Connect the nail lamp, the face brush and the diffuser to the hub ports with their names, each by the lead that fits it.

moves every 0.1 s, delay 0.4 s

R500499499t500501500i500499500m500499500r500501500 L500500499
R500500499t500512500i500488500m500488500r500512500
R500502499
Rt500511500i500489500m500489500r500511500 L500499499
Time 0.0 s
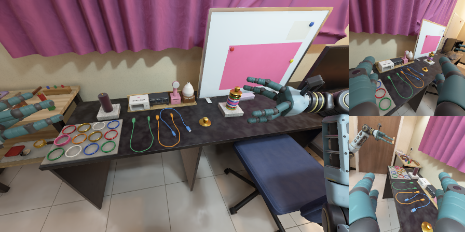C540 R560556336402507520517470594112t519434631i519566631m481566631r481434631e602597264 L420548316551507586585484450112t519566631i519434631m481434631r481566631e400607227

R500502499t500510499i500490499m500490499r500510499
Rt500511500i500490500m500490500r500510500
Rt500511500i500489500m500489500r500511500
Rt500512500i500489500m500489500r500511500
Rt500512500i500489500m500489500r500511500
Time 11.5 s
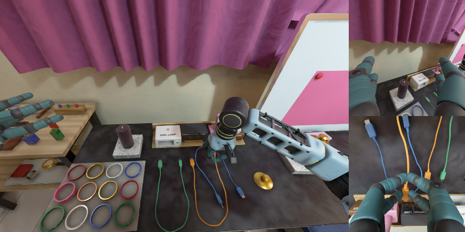C540 R539608322498600508400498494000t519496629i519505630m481508629r481486629e604573281 L420548316551507586585484450112t519566631i519434631m481434631r481566631e401607227

R455547518490499496500
R464552521490500495500
R476548523
R486540523497500498500
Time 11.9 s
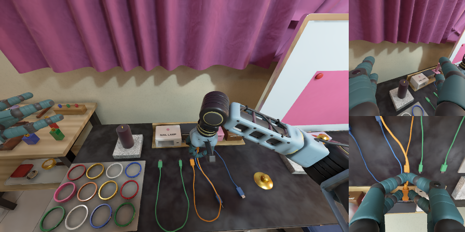C540 R519606324496599511400496492000t519496629i519505630m481508629r481486629e588572292 L420548316551507586585484451112t519566631i519434631m481434631r481566631e401607227

R495525517
R499513510
hold
hold
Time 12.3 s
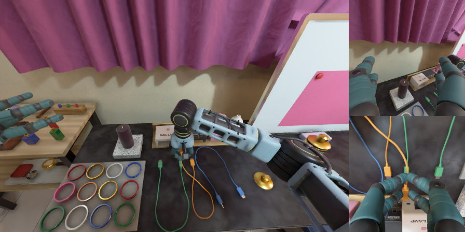C540 R507622331501600500400501492000t519496629i519505630m481508629r481486629e573576295 L420548316551507586585484451112t519566631i519434631m481434631r481566631e401607227

hold
hold
hold
hold
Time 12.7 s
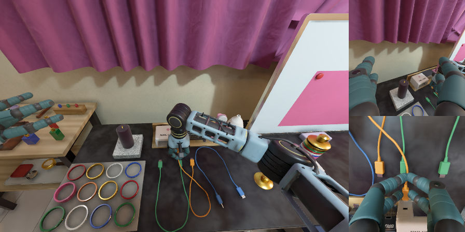C540 R506627335501600500400501492000t519496629i519505630m481508629r481486629e571577295 L420548316551507586585484450112t519566631i519434631m481434631r481566631e401607227

R502500499
hold
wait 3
R501499505499498500500
R501498509499496500500
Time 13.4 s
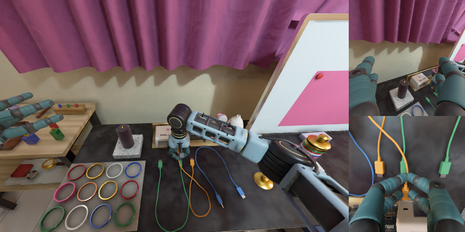C540 R506627335501600501400501492000t519496629i519505630m481508629r481486629e572577295 L420548316551507586585484450112t519566631i519434631m481434631r481566631e401607227

R501498511499496500500
R501499510
R501499508
R500499508
R499499507
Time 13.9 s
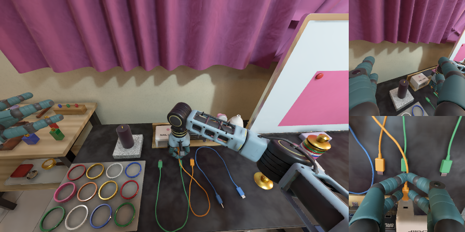C540 R506627337501600500401501490000t519496629i519505630m481508629r481486629e571576296 L420548316551507586585484450112t519566631i519434631m481434631r481566631e401607227

R499500507
R500500507
R501500508
R500500508
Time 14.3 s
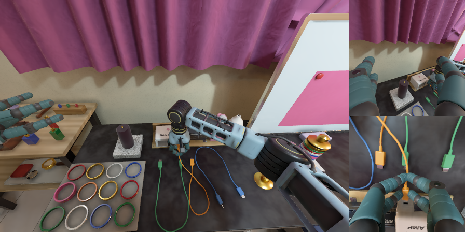C540 R506627340501600499401501488000t519496629i519505630m481508629r481486629e569575296 L420548316551507586585484450112t519566631i519434631m481434631r481566631e401607227

R500500509
R500500509
R500500509
R500500510
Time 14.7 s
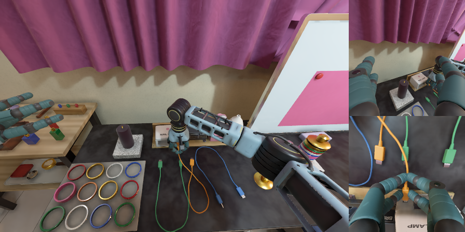C540 R506627343501600499401501488000t519496629i519505630m481508629r481486629e567575297 L420548316551507586585484450112t519566631i519434631m481434631r481566631e401607227

R500500511
hold
Rr500542466
hold
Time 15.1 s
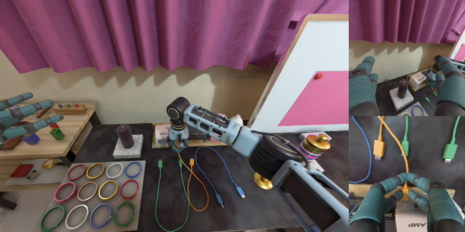C540 R506627345501600499401501488000t519496629i519505630m481508629r481486629e565574298 L420548316551507586585484450112t519566631i519434631m481434631r481566631e401607228

hold
hold
R503500502
R502500499
R499500499
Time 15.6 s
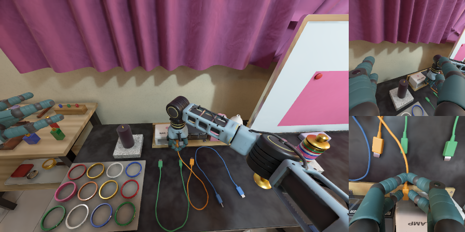C540 R505627346501600499401501488000t519496629i519505630m481508629r481487629e563574298 L420548316551507586585484450112t519566631i519434631m481434631r481566631e401607228

R494500499
R490500499
R488500498
R486500498
R487500498m500460464
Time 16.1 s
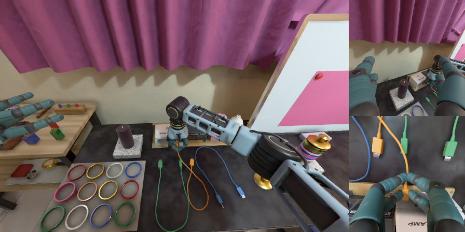C540 R505627345501600499401501488000t519496629i519505630m481508629r481486629e564574297 L420548316551507586585484450112t519566631i519434631m481434631r481566631e401607227

R489500498r500543465
R493500497
hold
hold
